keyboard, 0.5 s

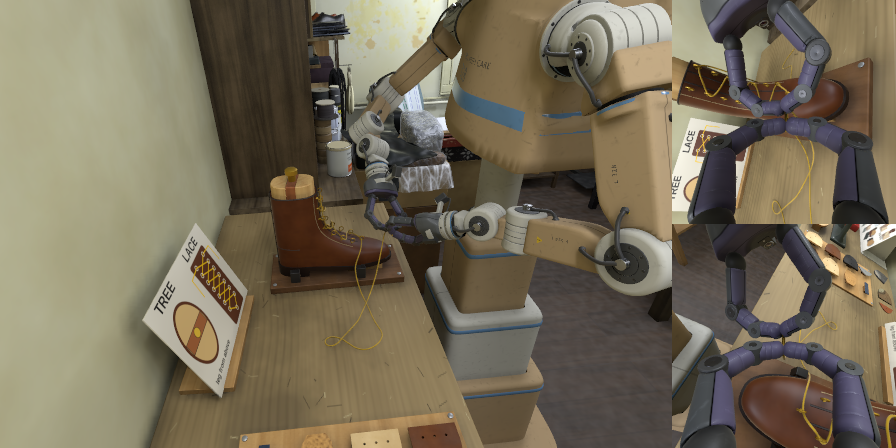R 102 499 788, 10 60 -80, -89 -31 -34, 0, tips 0 -8 130, 0 6 132. L 105 497 780, -72 42 55, 62 75 24, 0, tips 0 9 130, 0 -5 131. Base. Camera 642, -2 51 86, 100 5 0

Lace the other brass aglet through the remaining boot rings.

L> z12 thumb 0 8 1 index 0 -14 3
